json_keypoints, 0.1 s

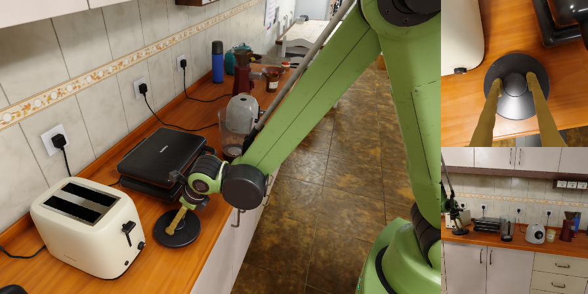R 670 205 43, 43 9 -90, 21 -98 0, 50. Camera 219 593 728, 48 -66 -57, -81 -59 0
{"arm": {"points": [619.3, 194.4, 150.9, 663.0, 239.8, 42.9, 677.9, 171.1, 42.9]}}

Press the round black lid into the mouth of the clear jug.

{"arm": {"points": [619.6, 194.4, 149.7, 665.8, 229.9, 41.8, 676.2, 181.2, 41.8]}}
